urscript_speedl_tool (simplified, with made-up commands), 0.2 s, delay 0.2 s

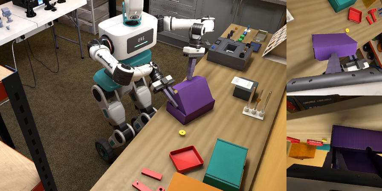R 208 982 1084, 56 40 -72, 80 -3 60, 15. L 274 886 1200, -9 92 -37, -76 -31 -57, 0. Base. Camera 1064, 2 65 76, 100 -2 0

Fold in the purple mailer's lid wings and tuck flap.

right: speedl(in_tool([-0.036, 0.003, -0.014, 0.00, -0.10, -0.02]), a=5)
right: rq_move(198)
left: speedl(in_tool([-0.021, -0.008, 0.019, 0.00, 0.00, 0.00]), a=5)
left: rq_move(255)
set_base([0.000, 0.000, 0.00])
